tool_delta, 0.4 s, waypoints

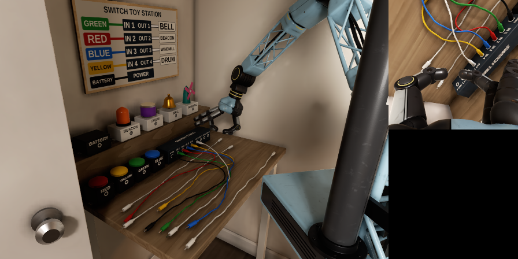R 122 431 1113, -34 94 -1, -94 -34 -2, 22, tips 0 -24 158, 30 121 160, 0 22 160, -30 124 157. Base. Camera 528, 0 35 94, 100 0 0

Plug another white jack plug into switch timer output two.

R489478492512485548501t500500500i500504497m500500500r500500500
